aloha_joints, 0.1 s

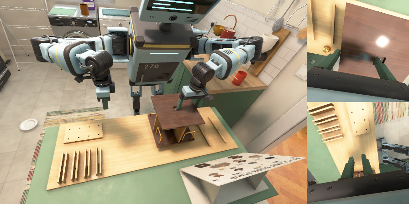R joints 129 70 -91 121 102 -99 142, 402 -338 260, 1 0 -100, -100 1 -1, 22. L joints 138 23 -108 107 -70 76 -102, 438 66 228, 0 0 -100, 0 -100 0, 95. Torso joints 438. Base. Camera 880 -308 749, -66 27 -70, 25 96 13
[2.402, 0.401, -1.885, 1.862, -1.223, 1.333, -1.786, 0.86, 2.257, 1.228, -1.590, 2.108, 1.775, -1.731, 2.471, 0.20, 0.438, 0.000, 0.000, 0.000]

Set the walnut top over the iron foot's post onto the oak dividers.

[2.396, 0.404, -1.887, 1.865, -1.229, 1.326, -1.785, 0.75, 2.257, 1.228, -1.590, 2.108, 1.775, -1.731, 2.472, 0.20, 0.438, 0.000, 0.000, 0.000]
